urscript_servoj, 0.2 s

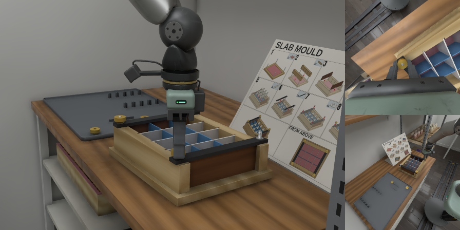R joints 0 40 -34 104 30 46 158, 506 -218 107, 0 0 -100, 46 89 0, 25. Torso joints 584. Base. Camera 128 -878 400, 46 84 -29, 88 -48 2
servoj([-0.0084, 0.6902, -0.5943, 1.8134, 0.5264, 0.7981, 2.7582])
rq_move(197)
set_torso([0.584])
set_base([0.000, 0.000, 0.0000])

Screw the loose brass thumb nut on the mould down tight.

servoj([-0.0099, 0.6893, -0.5961, 1.8128, 0.5263, 0.8001, 2.7668])
rq_move(254)
set_base([0.000, 0.000, 0.0001])
